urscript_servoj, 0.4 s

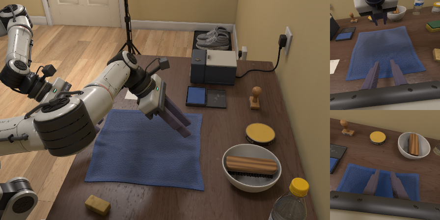R joints 120 49 -122 100 -113 79 93, 592 -385 83, 48 -43 -77, -67 -75 0, 35. L joints 99 -3 -93 111 -132 72 -97, 399 -209 79, 57 -51 -65, -67 -74 0, 35. Torso joints 167. Camera 123 -897 688, 48 62 -62, 79 -62 -1
servoj([2.0977, 0.8586, -2.1226, 1.7432, -1.9681, 1.3793, 1.6279]) # right
rq_move(185) # right
servoj([1.7305, -0.0574, -1.6263, 1.9399, -2.3119, 1.2520, -1.6886]) # left
rq_move(185) # left
set_torso([0.167])

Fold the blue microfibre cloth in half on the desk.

servoj([2.0185, 0.8548, -2.1394, 1.7148, -2.0280, 1.3228, 1.6660]) # right
servoj([1.6713, -0.0765, -1.6992, 1.8954, -2.3955, 1.1997, -1.6753]) # left
